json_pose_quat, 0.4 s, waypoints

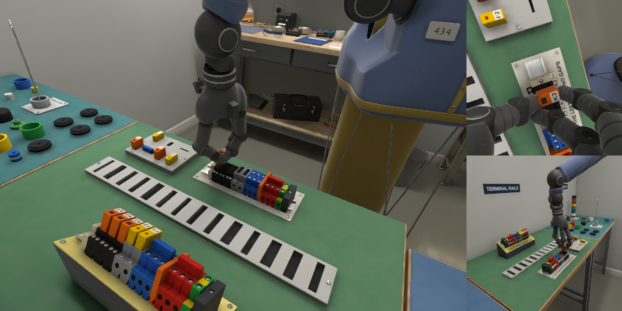R 495 -542 82, -15 3 -99, -75 64 13, 3, tips 0 -16 174, 15 26 180, -15 -8 169. Camera 983 -429 418, -81 -15 -56, -21 98 5
{"arm": {"position": [0.495, -0.542, 0.082], "rotation": [0.062, 0.420, -0.904, -0.043], "gripper": 0.003, "thumb": [0.000, -0.016, 0.174], "index": [0.015, 0.026, 0.180], "middle": [-0.015, -0.008, 0.169]}}

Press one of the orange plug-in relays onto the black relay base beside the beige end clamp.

{"arm": {"position": [0.496, -0.545, 0.079], "rotation": [0.063, 0.417, -0.905, -0.056], "gripper": 0.000, "thumb": [0.000, 0.017, 0.156], "index": [0.015, -0.020, 0.157], "middle": [-0.015, -0.020, 0.162]}}
